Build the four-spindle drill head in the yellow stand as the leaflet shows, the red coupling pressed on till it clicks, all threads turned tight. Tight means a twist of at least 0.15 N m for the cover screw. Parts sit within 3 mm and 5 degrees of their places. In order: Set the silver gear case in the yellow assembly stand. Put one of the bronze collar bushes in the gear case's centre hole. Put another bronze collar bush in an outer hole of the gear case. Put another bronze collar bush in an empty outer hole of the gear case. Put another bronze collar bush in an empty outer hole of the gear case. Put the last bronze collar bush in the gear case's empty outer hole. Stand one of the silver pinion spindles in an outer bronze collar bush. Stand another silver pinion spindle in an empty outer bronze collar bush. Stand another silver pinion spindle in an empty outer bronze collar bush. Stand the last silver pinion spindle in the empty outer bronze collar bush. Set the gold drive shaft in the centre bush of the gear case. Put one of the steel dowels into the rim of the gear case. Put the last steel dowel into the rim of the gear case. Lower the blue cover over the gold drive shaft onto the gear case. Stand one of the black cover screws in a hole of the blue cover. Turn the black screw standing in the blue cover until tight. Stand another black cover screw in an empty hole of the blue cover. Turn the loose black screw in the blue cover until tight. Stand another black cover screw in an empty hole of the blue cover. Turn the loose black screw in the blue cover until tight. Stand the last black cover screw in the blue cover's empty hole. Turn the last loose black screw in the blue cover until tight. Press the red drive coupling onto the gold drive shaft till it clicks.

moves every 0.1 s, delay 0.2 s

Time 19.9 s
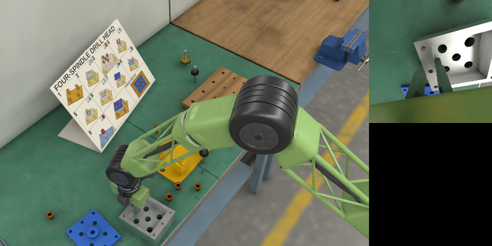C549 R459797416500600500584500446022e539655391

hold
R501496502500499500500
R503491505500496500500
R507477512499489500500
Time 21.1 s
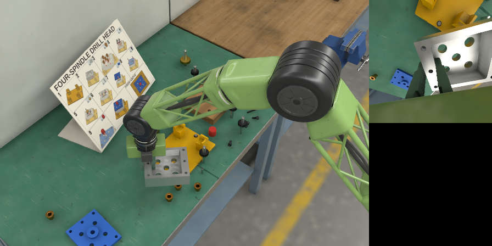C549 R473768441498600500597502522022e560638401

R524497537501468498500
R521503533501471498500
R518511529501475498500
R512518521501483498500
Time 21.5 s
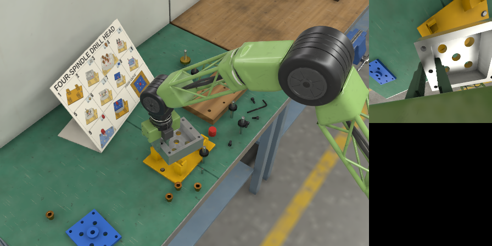C549 R483768457497600499575502566022e566637410

R508521511501491498500
R504516504502496498500
R502507502502499498500
R501500500
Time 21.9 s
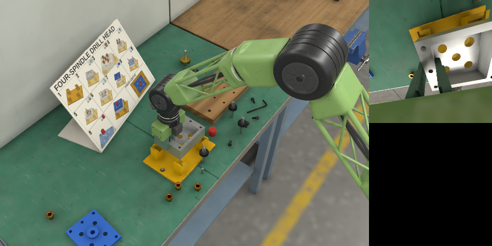C549 R486777464498600499561503579022e564642416

R500498500502500498500
hold
R501496500502500498500
hold
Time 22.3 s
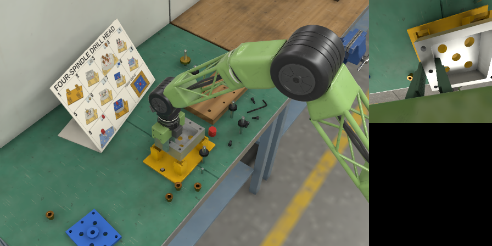C549 R486778463499600499561502579022e563642416

R501497501502500498500
hold
hold
R501496500
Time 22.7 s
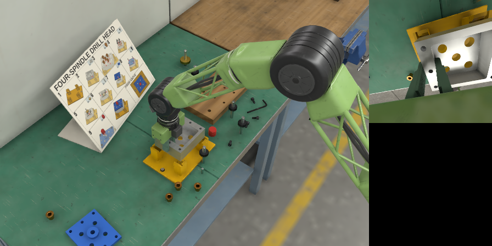C549 R486778464499600499561501579022e563642416

R501496500503500498500
R500497500
hold
R500498501502500499500
R501499500
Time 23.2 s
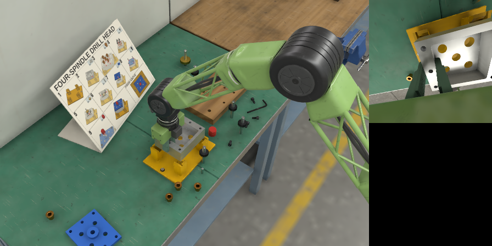C549 R486779463500600501561499579022e562643416

R501500500502500498500
R501501501
R501501501
R501501500
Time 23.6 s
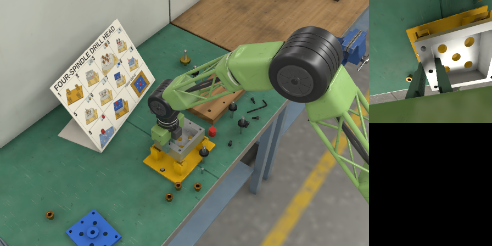C549 R486780464500600501561499579022e562643416

R501501500
R501502500
R500501501
R500501501
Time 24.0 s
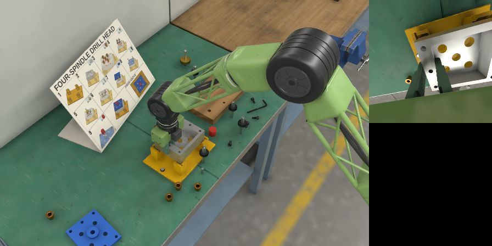C549 R486782463500600501561499579022e561644417

R501501500
R501500500
R501499500
hold
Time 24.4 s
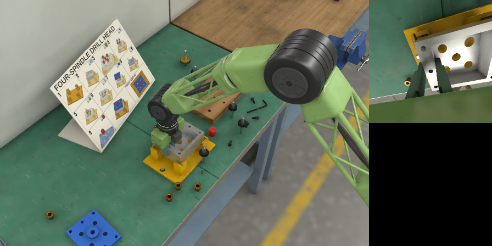C549 R486785464500600501561499579022e560645417

hold
R501501501501500500516
hold
hold
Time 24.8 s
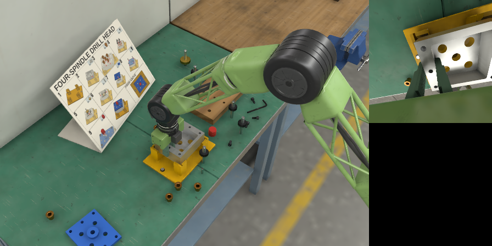C549 R486785464500600501561500579026e560645417

hold
hold
R500500500500500500500
R500498500
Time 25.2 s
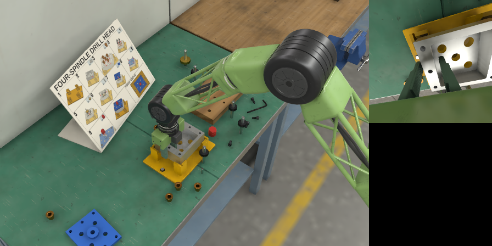C549 R486785464500600502561499579038e560645417

R500495500
R500489500
R500481500
R500480500
R500486500
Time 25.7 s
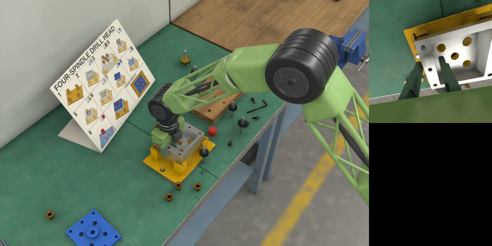C549 R486781464500600502561499579038e562643416

R500494500
R500497500
hold
hold
